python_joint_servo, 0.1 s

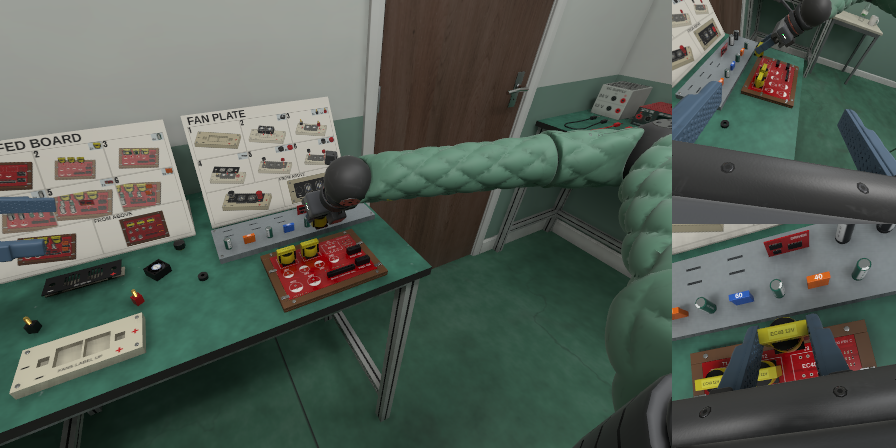R joints 93 65 -100 129 -133 68 74, 727 -291 98, 65 0 -76, 0 -100 0, 42. L joints 44 58 -31 124 123 -54 143, 634 161 279, 6 -96 -27, -100 -7 4, 110. Torso joints 608. Base. Camera 139 -39 543, 72 -36 -59, -45 -90 0
right.servo_j([1.616, 1.136, -1.748, 2.244, -2.327, 1.187, 1.293])
right.gripper.move(0.042)
left.servo_j([0.772, 1.009, -0.542, 2.161, 2.143, -0.946, 2.494])
left.gripper.move(0.110)
torso.move(0.608)
base.move(0.000, 0.000, 0.000)

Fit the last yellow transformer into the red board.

right.servo_j([1.592, 1.189, -1.779, 2.297, -2.384, 1.168, 1.317])
right.gripper.move(0.032)
left.servo_j([0.776, 1.007, -0.543, 2.159, 2.144, -0.948, 2.497])
torso.move(0.606)
